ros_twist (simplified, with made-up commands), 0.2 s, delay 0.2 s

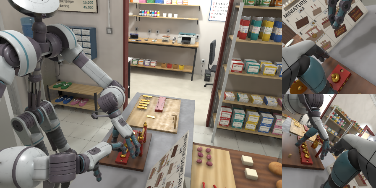R 620 -355 994, 22 43 -87, 37 79 49, 119, tips 21 -14 152, 30 130 154, 6 130 154. L 618 -182 937, 4 -2 -100, -94 35 -5, 119, tips 22 13 152, 34 -130 154, 9 -129 155. Base. Camera 909 -969 1620, -24 88 -41, 96 28 4

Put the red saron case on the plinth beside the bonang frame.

right_twist: {linear: {x: 0.000, y: 0.000, z: 0.000}, angular: {x: 0.00, y: 0.00, z: 0.00}}
right_gripper: {position: 0.119}
right_thumb: {thumb_x: 0.000, thumb_y: 0.000, thumb_z: 0.000}
right_index: {index_x: 0.000, index_y: 0.000, index_z: 0.000}
right_middle: {middle_x: 0.000, middle_y: 0.000, middle_z: 0.000}
left_twist: {linear: {x: 0.004, y: 0.003, z: 0.105}, angular: {x: 0.00, y: 0.00, z: 0.00}}
left_gripper: {position: 0.115}
left_thumb: {thumb_x: 0.000, thumb_y: -0.025, thumb_z: 0.005}
left_index: {index_x: -0.002, index_y: 0.033, index_z: 0.008}
left_middle: {middle_x: 0.000, middle_y: 0.026, middle_z: 0.000}
cmd_vel: {linear: {x: 0.000, y: 0.000}, angular: {z: 0.00}}
